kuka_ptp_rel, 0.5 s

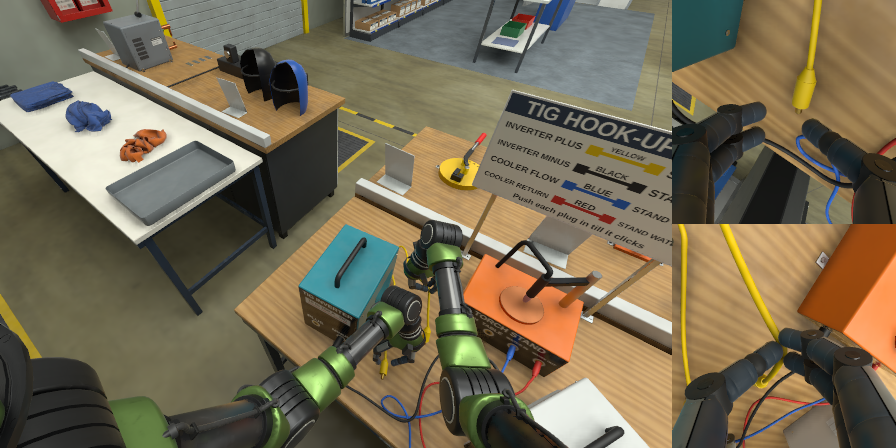R joints -7 26 74 17 -101 87, 624 -176 179, 9 -38 -92, 21 -90 39, 0, tips 0 -10 146, 12 4 147, -12 6 147. L joints -37 19 67 24 -82 128, 432 -78 83, -20 31 -93, -4 -95 -31, 29, tips 0 24 145, 12 -23 147, -12 -23 147. Torso joints 834. Base. Camera 112 12 978, 66 11 -74, 17 -99 0

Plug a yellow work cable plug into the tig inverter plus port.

R: PTP_REL {A1 0.10, A2 -0.02, A3 -0.03, A4 0.00, A5 0.04, A6 -0.12}
L: PTP_REL {A1 -0.01, A2 0.12, A3 -0.12, A4 -0.02, A5 0.03, A6 0.00}
SET_base({forward -0.3, left -0.2, turn_left 0.08})
